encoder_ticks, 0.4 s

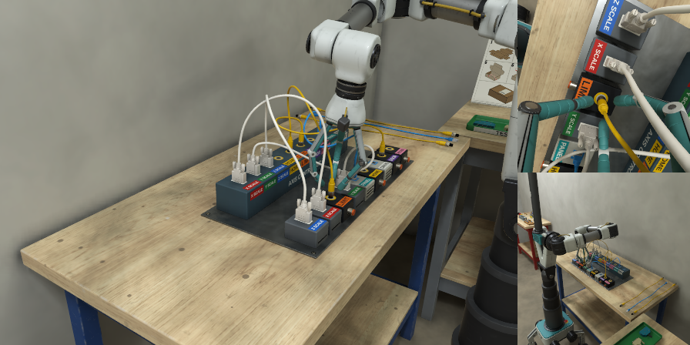R joints 101 19 -104 114 -93 77 -77, 387 39 85, 12 0 -99, 98 -14 12, 34, tips 0 -23 200, 20 11 199, -20 12 200. Torso joints 369. Base. Camera -16 906 532, 52 -75 -41, -82 -57 0
3202,2268,863,3342,988,2927,1169,34,0,-23,200,20,11,199,-20,12,200,369,0,0,2048

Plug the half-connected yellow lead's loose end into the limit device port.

3186,2283,879,3279,1071,2941,1076,33,0,-23,199,20,12,199,-21,12,199,369,0,0,2048
